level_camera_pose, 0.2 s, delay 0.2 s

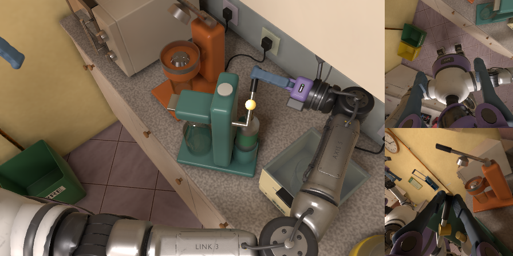R 103 588 471, -85 4 52, 32 82 47, 16. L -395 391 381, 0 100 0, 99 0 -12, 100. Camera 945, -7 87 49, 100 9 0
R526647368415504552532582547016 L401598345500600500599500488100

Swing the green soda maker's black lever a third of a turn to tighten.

R527659373414513550526595519000 L402598346500600500599500488100
